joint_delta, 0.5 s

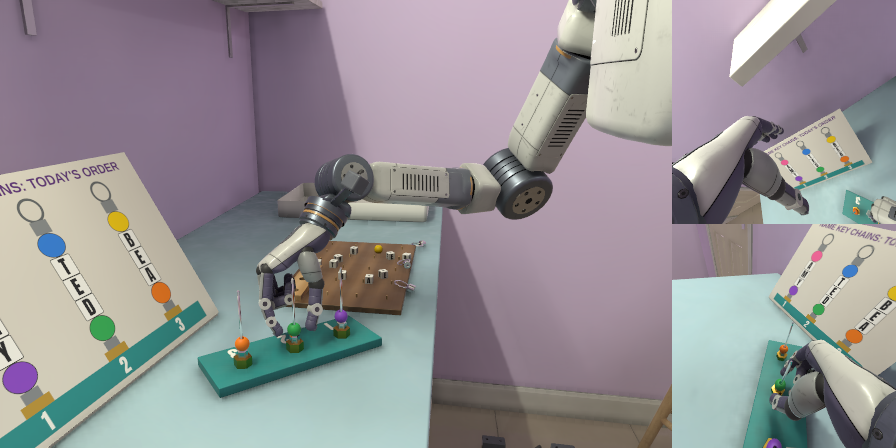R joints 15 25 -34 101 46 -59 11, 476 -52 53, -20 34 -92, 87 50 0, 18, tips 16 25 125, 15 70 125, 6 44 69, -10 41 62, -22 40 55. L joints 101 10 -71 77 62 -97 61, 625 -19 495, 0 0 -100, -100 0 0, 96, tips 15 12 123, 21 -106 124, 4 -106 125, -13 -107 122, -28 -104 102. Torso joints 790. Camera 281 565 364, 21 -94 -26, -98 -21 -2

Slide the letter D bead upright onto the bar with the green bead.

R461578569562517494543495t499503500i499497500m500500505r500500504l501499504
